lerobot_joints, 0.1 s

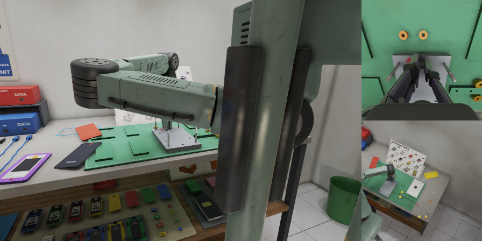R joints -65 97 81 110 80 96 132, 681 72 41, 0 0 -100, 3 -100 0, 9. Torso joints 591. Base. Camera -59 284 284, 90 -33 -28, -34 -94 1
{"j1.pos": -64.6, "j2.pos": 97.2, "j3.pos": 80.5, "j4.pos": 110.0, "j5.pos": 80.0, "j6.pos": 96.3, "j7.pos": 131.8, "grip.pos": 8, "t1.pos": 591.2, "forward.pos": 0.0, "left.pos": 0.0, "turn_left.pos": 0.0}

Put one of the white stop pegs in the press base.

{"j1.pos": -64.6, "j2.pos": 97.1, "j3.pos": 80.6, "j4.pos": 110.1, "j5.pos": 80.1, "j6.pos": 96.2, "j7.pos": 131.8, "grip.pos": 20, "t1.pos": 591.1, "forward.pos": -0.2, "left.pos": 0.1, "turn_left.pos": 0.0}
